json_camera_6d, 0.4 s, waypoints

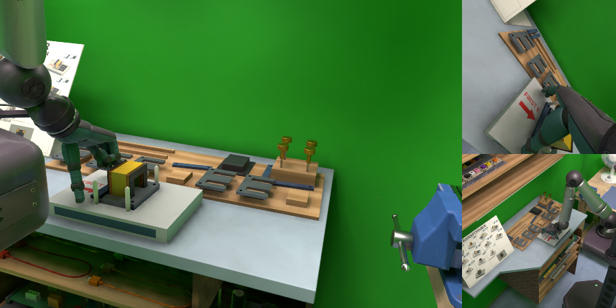R -254 56 715, 21 94 27, 19 -30 93, 96, tips 15 -12 123, 23 120 117, 4 118 123, -10 40 66, -21 39 59. Base. Camera 361, 6 -94 -34
{"arm": {"position": [-0.254, 0.056, 0.715], "rotation": [-0.960, 0.146, 0.238, 0.185, -0.304, 0.934], "gripper": 0.096, "thumb": [0.015, -0.012, 0.123], "index": [0.023, 0.120, 0.117], "middle": [0.004, 0.118, 0.123], "ring": [-0.010, 0.040, 0.066], "little": [-0.021, 0.039, 0.059]}, "base": [0.000, 0.000, 0.000]}

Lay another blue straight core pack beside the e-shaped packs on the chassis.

{"arm": {"position": [-0.257, 0.055, 0.714], "rotation": [-0.972, 0.102, 0.212, 0.172, -0.310, 0.935], "gripper": 0.096, "thumb": [0.015, -0.012, 0.123], "index": [0.023, 0.120, 0.117], "middle": [0.004, 0.118, 0.124], "ring": [-0.010, 0.040, 0.066], "little": [-0.021, 0.039, 0.060]}, "base": [0.000, 0.000, 0.000]}
